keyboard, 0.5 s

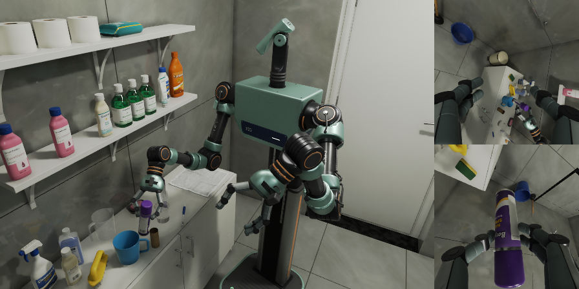R -262 748 860, -15 68 -71, 98 18 -3, 35, tips 0 -26 144, 12 26 146, -12 26 146. L 48 515 585, -67 73 -14, -74 -65 16, 79, tips 0 49 145, 12 -47 147, -12 -47 147. Camera 1135, 0 47 88, 100 0 0

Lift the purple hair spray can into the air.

R> d20 r38 s59 i7 q13 j13 x15 L> a102 f41 w41 i13 e7 l2
